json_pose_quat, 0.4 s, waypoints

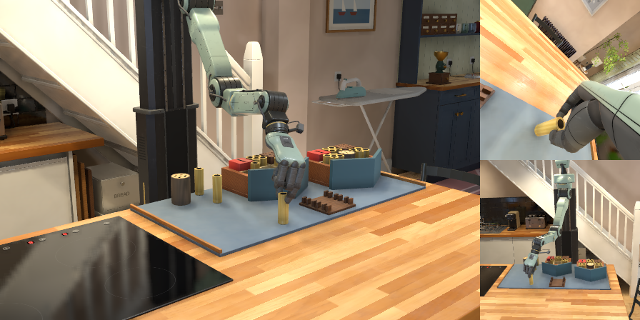R 759 -288 1021, -7 -19 -98, 94 -35 0, 13, tips 20 33 148, 21 78 150, 8 53 90, -13 49 79. Base. Camera 1713 -1405 1494, -69 68 -25, 71 71 0
{"arm": {"position": [0.759, -0.288, 1.021], "rotation": [0.059, 0.816, 0.568, -0.086], "gripper": 0.013, "thumb": [0.020, 0.033, 0.148], "index": [0.021, 0.078, 0.150], "middle": [0.008, 0.053, 0.090], "ring": [-0.013, 0.049, 0.079]}, "base": [0.000, 0.000, 0.000]}

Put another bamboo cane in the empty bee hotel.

{"arm": {"position": [0.759, -0.288, 1.022], "gripper": 0.000, "thumb": [0.020, 0.038, 0.148], "index": [0.021, 0.073, 0.149], "middle": [0.008, 0.052, 0.086], "ring": [-0.013, 0.049, 0.075]}}
